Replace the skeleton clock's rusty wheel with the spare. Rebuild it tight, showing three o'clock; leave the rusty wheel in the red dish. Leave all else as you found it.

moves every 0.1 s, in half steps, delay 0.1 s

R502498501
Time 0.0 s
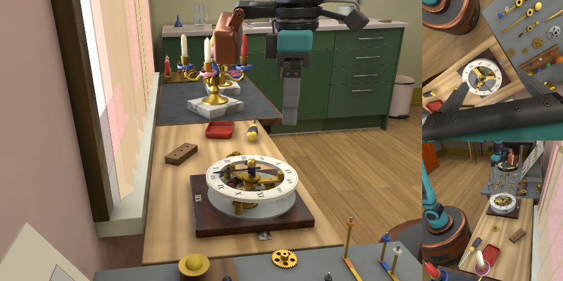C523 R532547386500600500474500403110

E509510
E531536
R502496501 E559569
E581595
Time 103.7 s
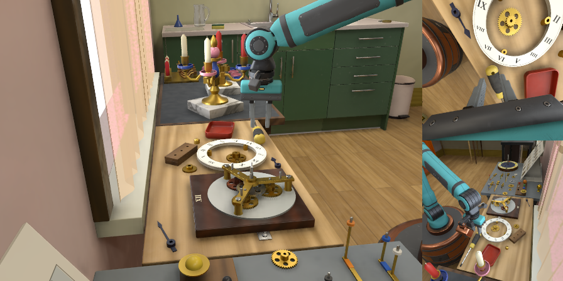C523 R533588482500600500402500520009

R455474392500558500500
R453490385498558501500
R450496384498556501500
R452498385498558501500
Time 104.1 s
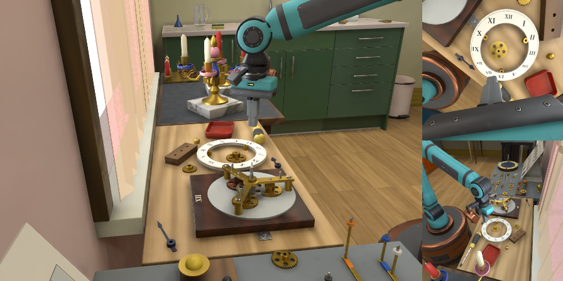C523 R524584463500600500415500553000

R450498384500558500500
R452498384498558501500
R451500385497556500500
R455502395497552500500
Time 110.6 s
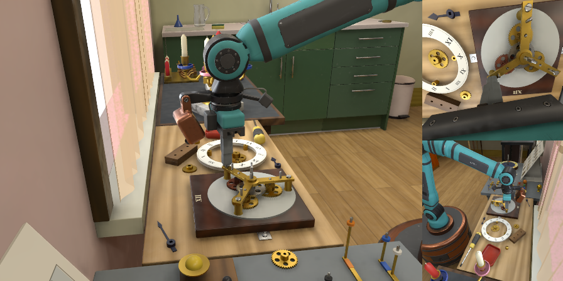C523 R507589423500600499503499400000

R502496500500632500500
R502498502502632500500
R503498501500632500500
R503498501500632500500
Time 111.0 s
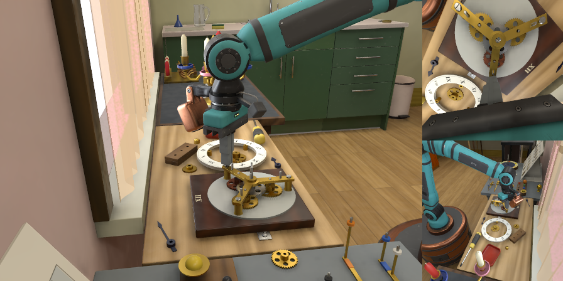C523 R507589423500600500429500430000

R501498501500632500500
R502498501500632500500
R502496501500632500500
R502496500500632500500
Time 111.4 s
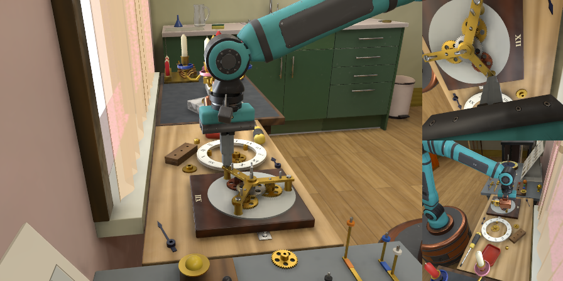C523 R507589423500600500400500505000

R502496500500632500500
R502498501500632500500
R503498501499632498500
R501500502499624498500
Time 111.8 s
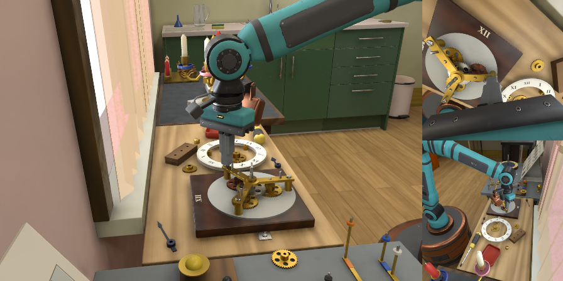C523 R507589423500600500436500576000

R502506501500586500500
R502512501500536500500
R502512501500466500500
R502510501500412500500
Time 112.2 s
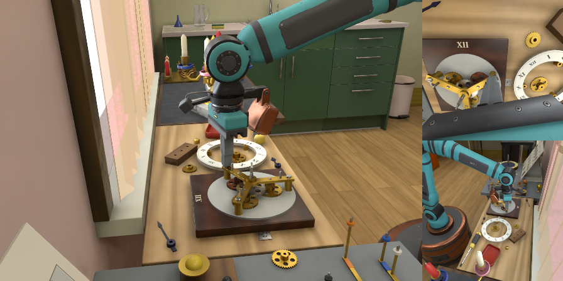C523 R507590423500600500462500593000

R502510501500378500500
R502510501500368500500
R501510501500366500500
R501510502500364500500
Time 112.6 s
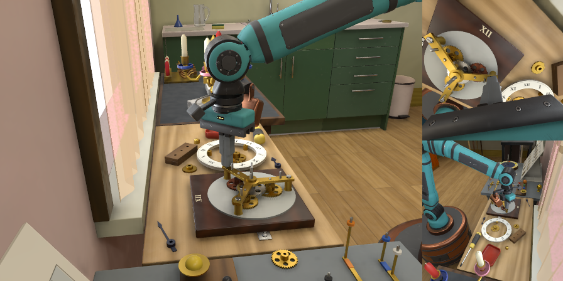C523 R507590423500600500409500541000

R500510500500364500500
R500510500500364500500
R500510500500366502500
R500510500500366502500
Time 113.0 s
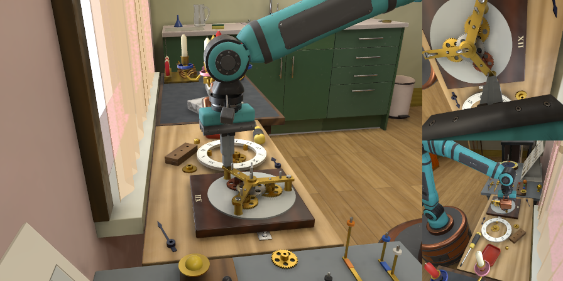C523 R507590424501600500408501460000

R500510500499366502500
R500510500499364502500
R499510499499364501500
R499510498499366503500
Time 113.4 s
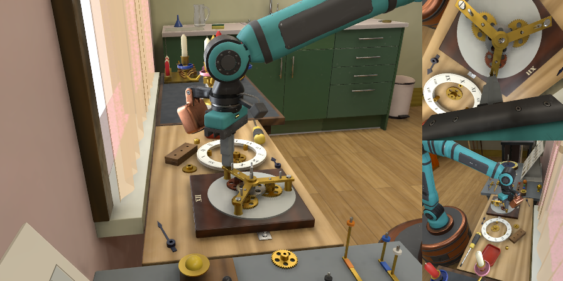C523 R507590424500600500467500406000

R499510498501366502500
R500510498500366502500
R500510498498364500500
R501510498498366499500
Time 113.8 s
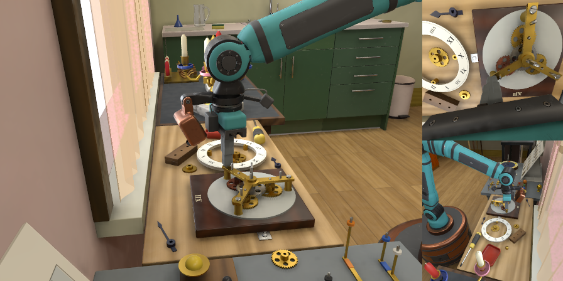C523 R507590424500600501537501407000

R499510497498366499500
R500510497499366502500
R500510497498364501500
R501510497498364501500
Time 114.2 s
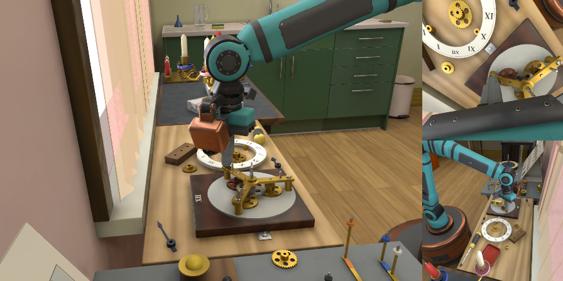C523 R507590424500600500593501464000

R501510498499364498500
R502510498500366498500
R502510498500366500500
R503510499500366500500
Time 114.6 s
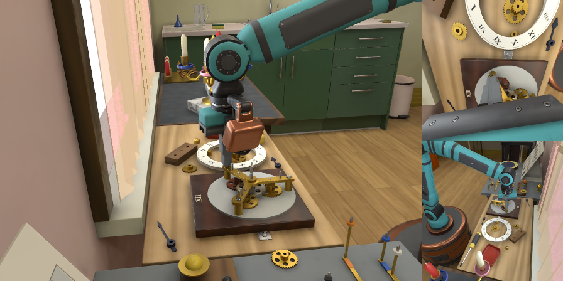C523 R507590424500600500585500553000

R501510498500366500500
R503510497500372497500
R502510499499410498500
hold
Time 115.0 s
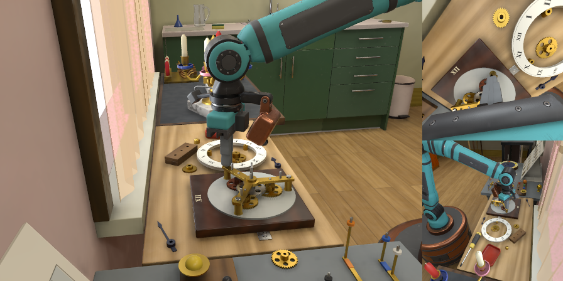C523 R507590424500600500526500596000

R502510499500486500500
hold
hold
R502500500
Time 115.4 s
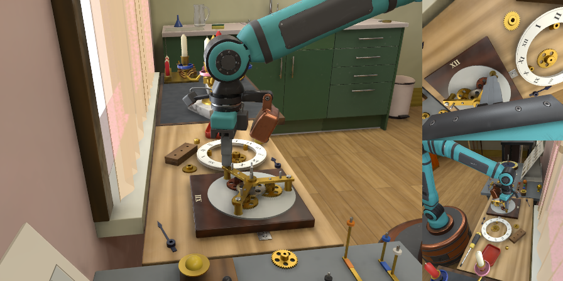C523 R507590424500600500521500598000

R502492500500506500500
R502490500500544500500
R504490499500588500500
R504494501500620500500
R503496501498630501500
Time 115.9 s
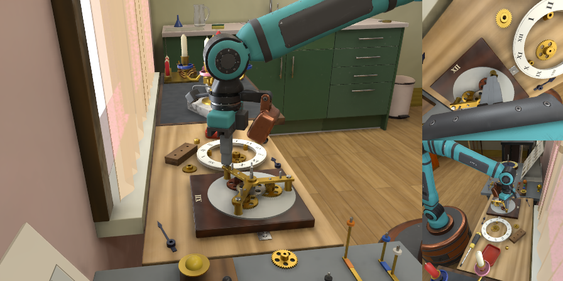C523 R507589423500600500543500590000

R501498502498632501500
R502498501499632502500
R502498501500632500500
R502496501500632500500
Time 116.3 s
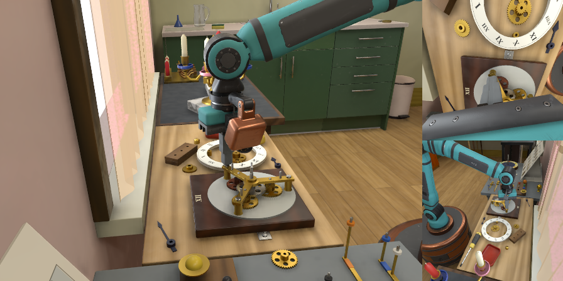C523 R507589423500600500598500521000

R502496500500632500500
R502498502500632500500
R503498501500632500500
R503498501500632500500
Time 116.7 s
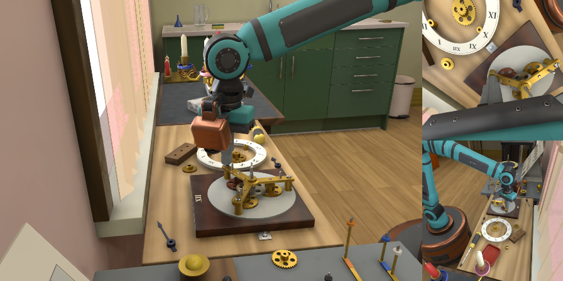C523 R507589423500600500582500442000

R503496500501632502500
R502498501502632501500
R502498501499632502500
R502498500500632502500
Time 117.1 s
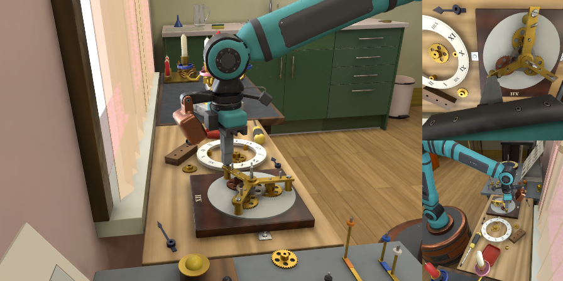C523 R507589423500600500513500401000

R502496502500632500500
R502496502500632500500
R501498502500632500500
R503498501500632500500
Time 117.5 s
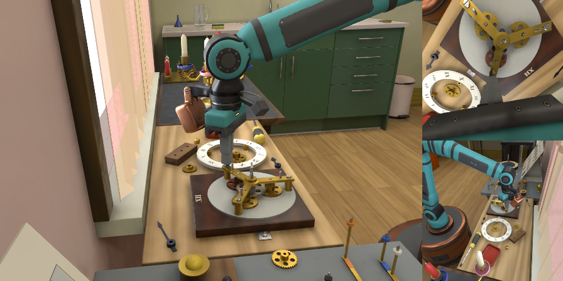C523 R507589424500600500436500423000

R503498500500632500500
R503498499500632500500
R502498501500632500500
R502498500500632500500
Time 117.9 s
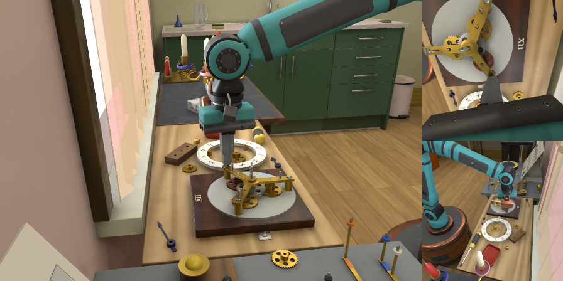C523 R507589423500600500400500494000

R502496502500632500500
R502496501500632500500
R501496502500632500500
R501500502499624498500
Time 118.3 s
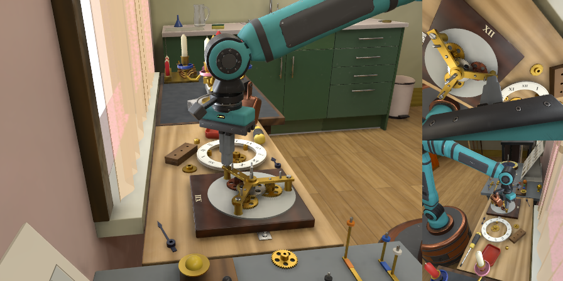C523 R507589423500600500421500562000

R502506501498586499500
R502514501500536500500
R502512501500466500500
R502510501500412500500
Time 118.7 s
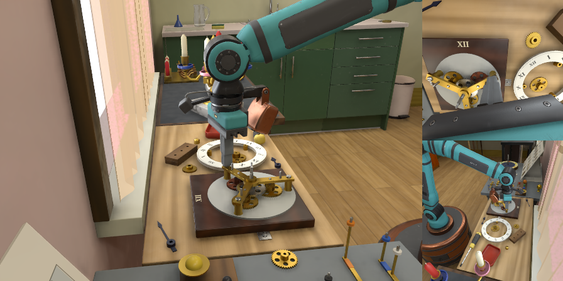C523 R507590424500600500466500594000

R502510501500378500500
R502510501500368500500
R501510501500366500500
R500510500500364500500
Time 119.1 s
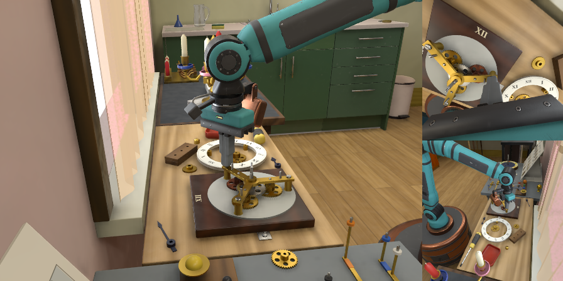C523 R507590423500600500413500550000

R500510500500364500500
R500510500500364502500
R500510500500366502500
R500510500500366502500
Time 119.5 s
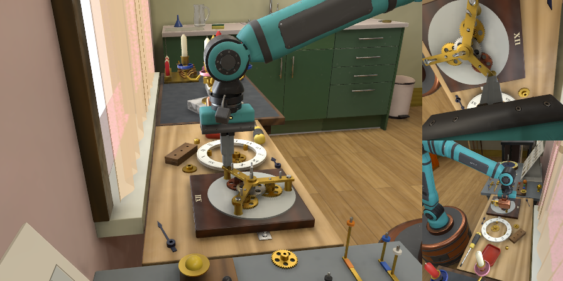C523 R507590424500600500405500470000

R500510500499366502500
R500510500499366502500
R500510500499366501500
R499510498500364500500
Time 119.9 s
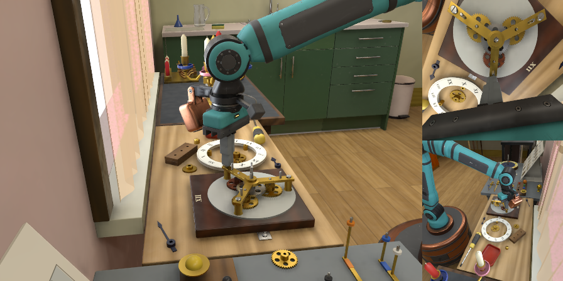C523 R507590424500600500457500410000

R499510498501364502500
R500510498500364502500
R500510498498366502500
R501510498498366499500
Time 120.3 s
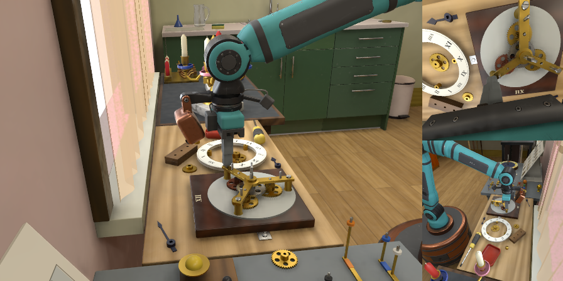C523 R507590424500600501537501407000

R499510497498366499500
R500510497500366500500
R500510497500366500500
R501510497498364501500
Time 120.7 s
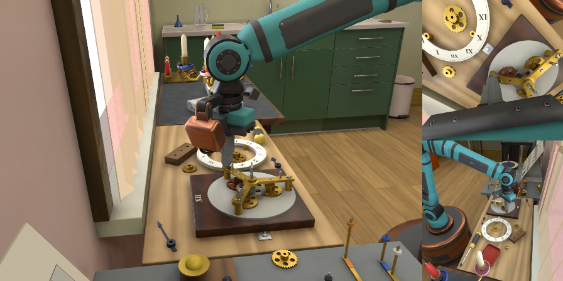C523 R507590424500600501593500464000

R501510498498364499500
R502510498498364500500
R502510498500366500500
R503510499500366500500
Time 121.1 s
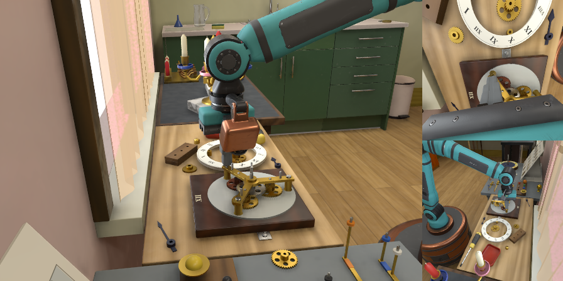C523 R507589424499600500590501544000

R501510498501366498500
R501510499501372499500
R502510499500410500500
hold
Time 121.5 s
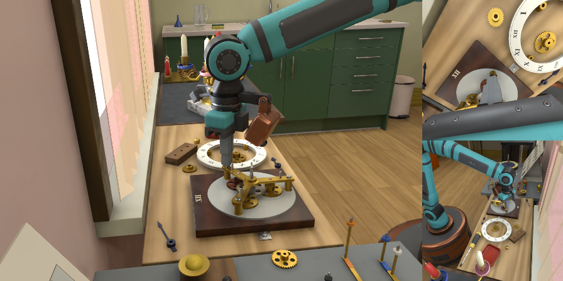C523 R507589424500600500531500595000

hold
hold
hold
R502500500
R502492500500506500500
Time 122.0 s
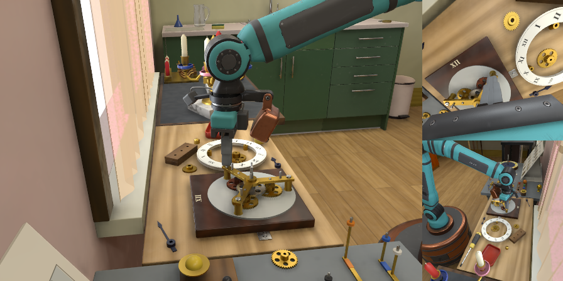C523 R507589424499600500521500598000

R502490500500544500500
R502490500500588500500
R504494501500618500500
R503496501500630500500
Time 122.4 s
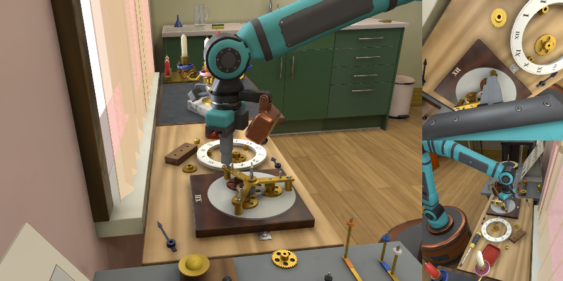C523 R507588423500600500560500580000

R503498500498632501500
R502498501499632502500
R502498501499632502500
R502496501500632500500
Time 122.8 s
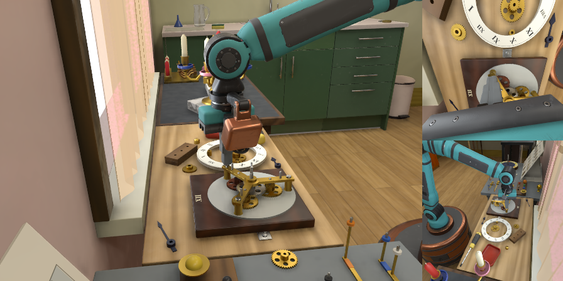C523 R507589423500600500599500510000

R502496500500632500500
R502498502500632500500
R503498501498632501500
R503498501498632501500
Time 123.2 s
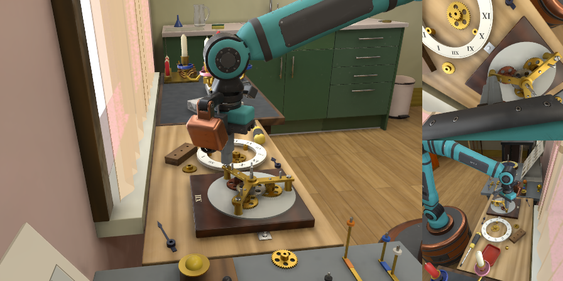C523 R507589423500600500575500434000

R503496500500632500500
R502498501500632500500
R502498501500632500500
R501498502500632500500
